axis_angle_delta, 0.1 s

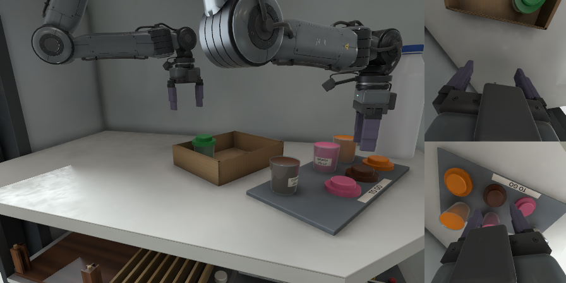R 475 -257 99, 0 1 -100, -77 -64 0, 63. L 249 223 162, 0 0 -100, -99 -13 0, 94. Base. Camera -125 -553 265, 50 82 -27, 85 -52 -3

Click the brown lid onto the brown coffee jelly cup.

right position: 0.1 -0.1 -1.0
base: 0.0 0.0 0.0
